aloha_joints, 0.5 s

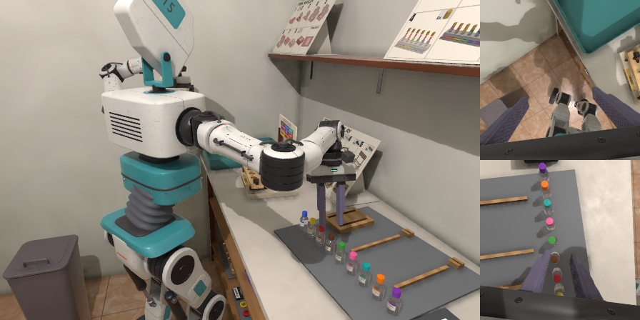R joints 93 111 -93 120 -100 102 -37, 213 -559 930, -18 -19 -97, -71 70 0, 40. L joints 128 60 -97 116 -61 105 -91, 351 265 1116, 0 0 -100, 51 -86 0, 128. Torso joints 359. Base. Camera -525 -826 1407, 72 59 -36, 63 -77 -1
[2.232, 1.051, -1.684, 2.022, -1.067, 1.838, -1.589, 1.00, 1.623, 1.933, -1.618, 2.093, -1.747, 1.788, -0.653, 0.31, 0.359, 0.000, 0.000, 0.000]

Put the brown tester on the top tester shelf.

[2.233, 1.056, -1.683, 2.025, -1.067, 1.838, -1.591, 1.00, 1.622, 1.926, -1.618, 2.091, -1.746, 1.790, -0.647, 0.31, 0.359, 0.000, 0.000, 0.003]
